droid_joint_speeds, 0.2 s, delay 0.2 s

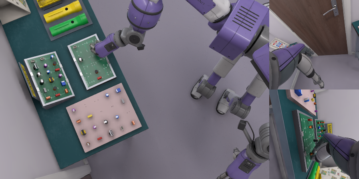R joints 35 124 -57 120 2 -44 90, 335 -635 827, -10 -70 -71, 98 -18 4, 2, tips 15 35 125, 16 59 126, 7 44 69, -10 41 62. L joints 123 22 -59 113 60 -115 75, 502 20 1020, 0 0 -100, -100 0 0, 96, tips 15 12 123, 21 -106 124, 4 -106 125, -13 -107 122. Torso joints 300. Base. Camera 639 -280 2048, -18 -9 -98, -53 85 2

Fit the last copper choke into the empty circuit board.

[0.02, 0.00, -0.02, 0.00, -0.04, 0.01, 0.01, 1.00, 0.000, 0.000, 0.000, 0.000, 0.000, 0.000, 0.000, 0.000, 0.000, 0.000, 0.000, 0.000, 0.00, 0.00, 0.00, 0.00, 0.00, 0.00, 0.01, 0.00, 0.000, 0.000, 0.000, 0.000, 0.000, 0.000, 0.000, 0.000, 0.000, 0.000, 0.000, 0.000, 0.000, 0.000, 0.000, 0.00]
